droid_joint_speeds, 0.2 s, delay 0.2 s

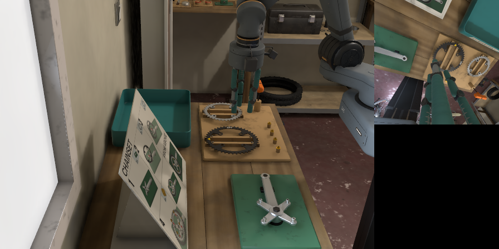R joints 48 -60 14 118 -16 56 -67, 460 -60 201, 1 -1 -100, 90 -43 1, 41. Torso joints 819. Base. Camera 652 1112 799, -2 -87 -49, -100 1 2

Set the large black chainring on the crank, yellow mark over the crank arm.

[0.01, -0.01, 0.00, 0.00, 0.00, 0.01, 0.00, 0.68, -0.083, 0.000, 0.000, 0.00]
